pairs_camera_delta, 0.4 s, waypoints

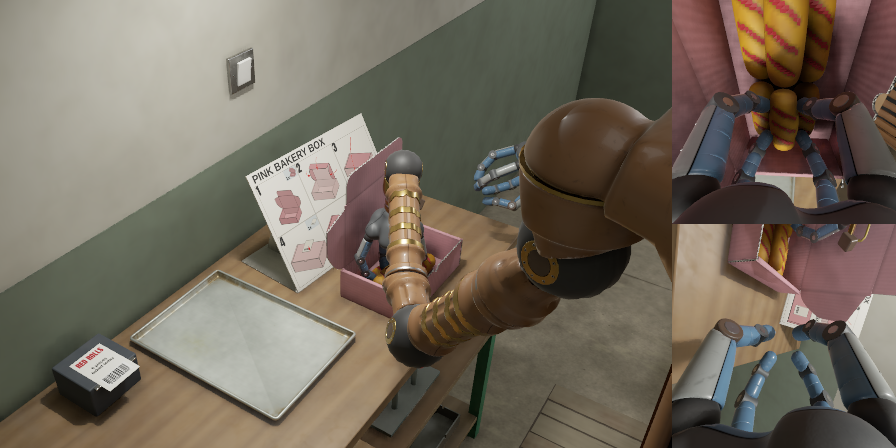R 370 -89 1769, -82 38 43, -27 -92 30, 42, tips 0 -31 179, 30 0 179, 0 30 179, -30 0 179. L 123 117 1665, -7 83 56, 98 -5 19, 56, tips 0 38 179, 39 0 179, 0 -38 178, -39 0 179. Base. Camera 1936, 0 -82 -57

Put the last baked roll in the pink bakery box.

R: position x=+0 y=+0 z=+0 rotation rx=+0.0 ry=+0.0 rz=-0.1 grip=+1 thumb thumb_x=+0 thumb_y=+0 thumb_z=-1 index index_x=+0 index_y=+0 index_z=+0 middle middle_x=+0 middle_y=+0 middle_z=+0 ring ring_x=+0 ring_y=+0 ring_z=+0 | L: position x=+0 y=+1 z=+0 rotation rx=+0.0 ry=+0.0 rz=+0.1 grip=+20 thumb thumb_x=+0 thumb_y=+11 thumb_z=+0 index index_x=+9 index_y=+0 index_z=+0 middle middle_x=+0 middle_y=-11 middle_z=+1 ring ring_x=-10 ring_y=+0 ring_z=+0 | base forward=+0 left=+0 turn_left=+0.0
